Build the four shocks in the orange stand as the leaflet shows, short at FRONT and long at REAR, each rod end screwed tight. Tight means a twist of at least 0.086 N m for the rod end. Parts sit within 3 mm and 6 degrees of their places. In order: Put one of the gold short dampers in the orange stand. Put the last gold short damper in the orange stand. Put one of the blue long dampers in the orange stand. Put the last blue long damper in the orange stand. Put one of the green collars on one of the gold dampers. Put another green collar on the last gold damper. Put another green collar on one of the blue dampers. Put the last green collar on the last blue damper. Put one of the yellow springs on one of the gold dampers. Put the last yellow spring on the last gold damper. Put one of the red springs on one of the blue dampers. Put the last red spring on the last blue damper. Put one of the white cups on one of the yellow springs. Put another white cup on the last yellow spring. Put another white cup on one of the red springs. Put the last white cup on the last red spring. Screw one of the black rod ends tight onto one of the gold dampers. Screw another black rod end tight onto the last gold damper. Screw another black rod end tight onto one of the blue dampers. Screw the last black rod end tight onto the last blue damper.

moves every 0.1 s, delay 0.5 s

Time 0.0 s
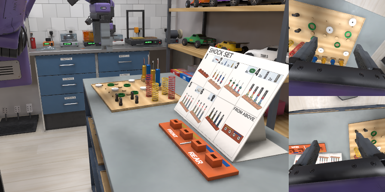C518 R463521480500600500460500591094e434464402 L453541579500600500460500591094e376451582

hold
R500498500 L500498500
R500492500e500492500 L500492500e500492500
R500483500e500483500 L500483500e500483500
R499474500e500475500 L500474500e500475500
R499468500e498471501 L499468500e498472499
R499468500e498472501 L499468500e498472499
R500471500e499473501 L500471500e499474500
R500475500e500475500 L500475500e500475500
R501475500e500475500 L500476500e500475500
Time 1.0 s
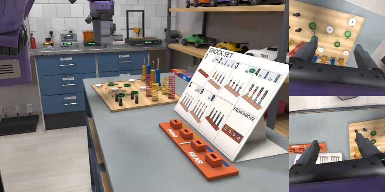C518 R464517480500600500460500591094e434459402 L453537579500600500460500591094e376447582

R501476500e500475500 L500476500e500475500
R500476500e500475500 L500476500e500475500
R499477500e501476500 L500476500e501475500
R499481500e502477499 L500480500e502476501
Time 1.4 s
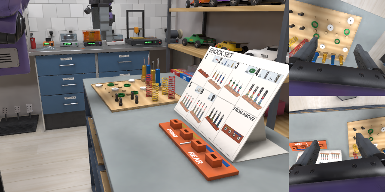C518 R463507480500600500460500591094e433450402 L453526579500600500460500591094e376437582

R500488500e502484499 L500488500e502483501
hold
hold
hold
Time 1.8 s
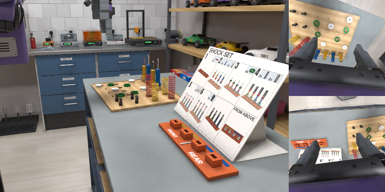C518 R463498480500600500459500591094e433441402 L453518579500600500460500591094e376429582

hold
hold
B500500502
B501500509
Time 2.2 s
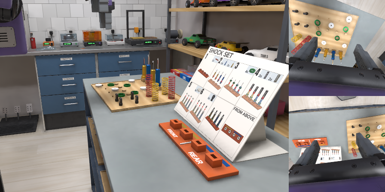C518 R463495480500600500460500591094e434437402 L453514578500600500460500591094e377425582

B502500522
L500500501 B502500536
R500499503 L499500503 B503500549
R499499503 B504500559
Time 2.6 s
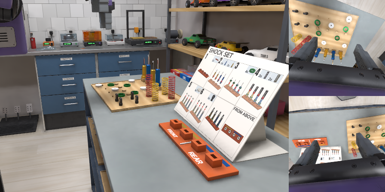C518 R463494481500600500459500591094e434437402 L453514579500600500460500591094e376425582

L498500502 B505500567
B505500573
B506500578
R500500500 B506500580
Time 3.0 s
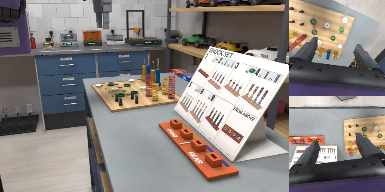C518 R465495490500600500451500587094e443437410 L445514587500600500451500587094e369425584

B506500579
B505500576
B505500571
B504500563
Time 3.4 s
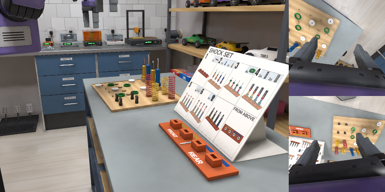C518 R464494514500600500434500575094e460437430 L425514605500600500434500575094e351425585

B504500553
B503500542
B502500530
R501500499 B501500516
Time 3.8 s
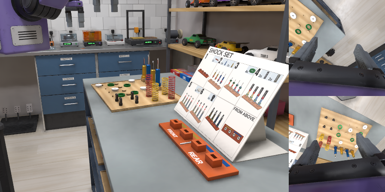C518 R459494539500600500419500559094e473437455 L400514618500600500419500559094e332425583

R501500498 L502499499
hold
R501500498
hold
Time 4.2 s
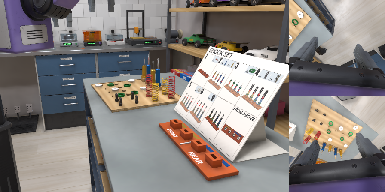C518 R453494552500600500412500548094e477437471 L385514623500600500412500548094e322425579

hold
hold
hold
hold
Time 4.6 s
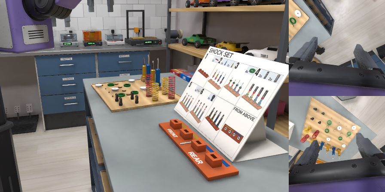C518 R453494552500600500412500547094e478437472 L384514623500600500412500547094e322425579

hold
R504503502500503500500
R508506505500507500500e506506505
R516513511500514500500e512512510
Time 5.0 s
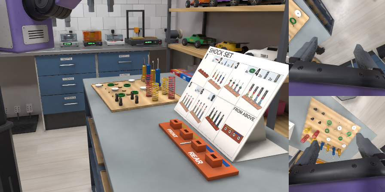C518 R453494552500600500412500547094e478437472 L384514623500600500412500547094e322425579

R524520517500520500500e518519514
R534528523500528500500e520522519
R541533527500533500500e516519521
R545537529500537500500e510513523
R546538530501538500500e505507525
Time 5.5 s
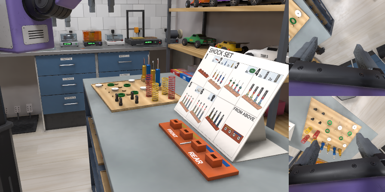C518 R454496553500600500414500552094e479439473 L384514623500600500412500547094e322425579

R546538530501539499500e503505527
R546537531501539499460e501505531
R547538531501539499460e500507534
R547538531501539499460e499509536
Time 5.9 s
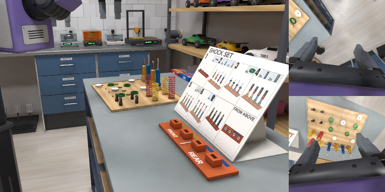C518 R466505561500600499436500577094e485445480 L384514623500600500412500547094e322425579

R547538531501539499482e499512539
R547538531501539499500e498516541
R546537531501539499500e497520543
R545538530501538499500e497526543
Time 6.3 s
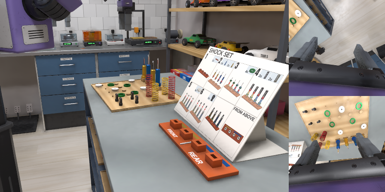C518 R481518571499600499477501597070e485447491 L384514623500600500412500547094e322425579

R540539527501533499500
R532541522501526499500
R520538514501517499500
R510532507
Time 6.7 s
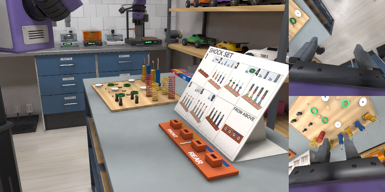C518 R498532582499600499523501597037e485452505 L384514623500600500412500547094e322425579

R503520503
R501509501
hold
hold
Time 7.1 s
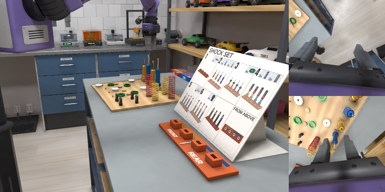C518 R511545590499600499557502582037e483462518 L384514623500600500412500547094e322425579

hold
R500507500
R499516500
R499530500
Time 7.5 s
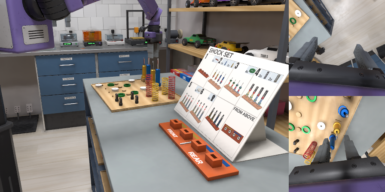C518 R512552592500600499561501579037e483465520 L384514623500600500412500547094e322425579

R499539500e502522507
R500543500
R500540500
R500531500
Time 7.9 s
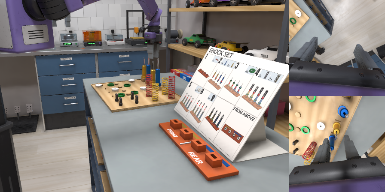C518 R512554591500600500561500579037e483466520 L384514623500600500412500547094e322425579

R500520500
R500510500
hold
hold
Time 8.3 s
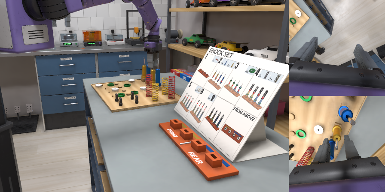C518 R512568592500600499561501579037e484474523 L384514623500600500412500547094e322425579

hold
R500500500500500500463
hold
hold
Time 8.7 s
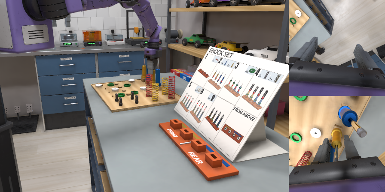C518 R512573592500600500561500579037e483477525 L384514623500600500412500547094e322425579

hold
hold
hold
R499490500
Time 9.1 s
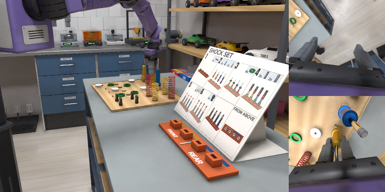C518 R512574592500600500561500579023e483477525 L384514623500600500412500547094e322425579

R499479500
R500464500
R500455500e502475486
R500448499
R500445499500500500500
R500445500
R500446500
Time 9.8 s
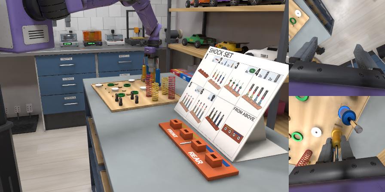C518 R512568592500600500561500579023e483473523 L384514623500600500412500547094e322425579

R500446500e496479490
R499446500e496481491
R500445500e495482492
R500447500e494483495
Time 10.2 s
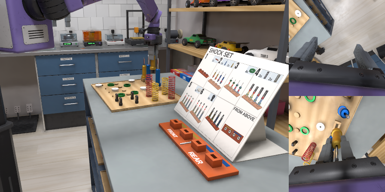C518 R512550592500600500561499579023e483463519 L384514623500600500412500547094e322425579

R500454500
R500465500
R499479500
R500490500
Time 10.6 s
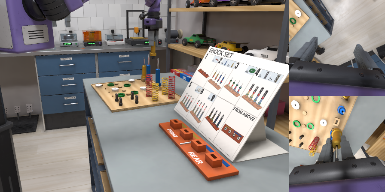C518 R512531592500600500561500579023e482456515 L384514623500600500412500547094e322425579

hold
hold
hold
hold
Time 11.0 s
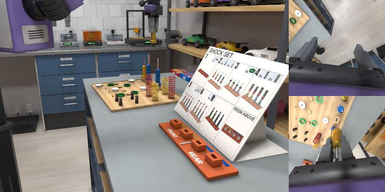C518 R512518592500600500561500579023e480452515 L384514623500600500412500547094e322425579

R500500499
R501502496500499500500
R503506491500497500500e501496494
R505510485500495500500e500492490
R508513479500494500500e500489487
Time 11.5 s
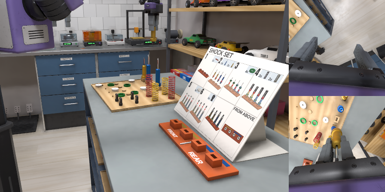C518 R512517592500600500561500579023e480451515 L384514623500600500412500547094e322425579

R510516472500493500500e499487484
R513518465500492500500e498485482
R516519457500492500500e497483480
R520518449500493500500e494480479
R522517442500494500500e492479479
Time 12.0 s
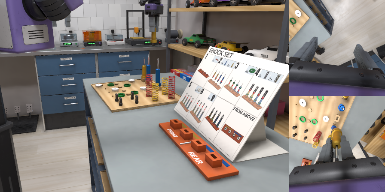C518 R513520588500600500558500582023e480449512 L384514623500600500412500547094e322425579

R524516434499495500500e490479480
R525513426e488479480
R526510419e486479481
R525506412e484479483
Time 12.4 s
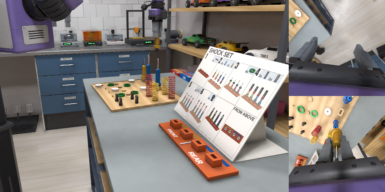C518 R518526576500600500550500587023e479444505 L384514623500600500412500547094e322425579

R523502407499502500500e483480484
R519498402499504500500e483482486
R514495400499507500500e484484487
R509492400499508500500e485486489
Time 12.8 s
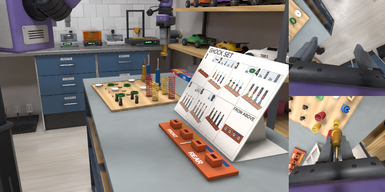C518 R527532553500600500545500589023e476436497 L384514623500600500412500547094e322425579

R503490403499509500500e487488490
R497489408499509500500e488491492
R492490415499509500500e490493493
R489490424499509500500e492495494
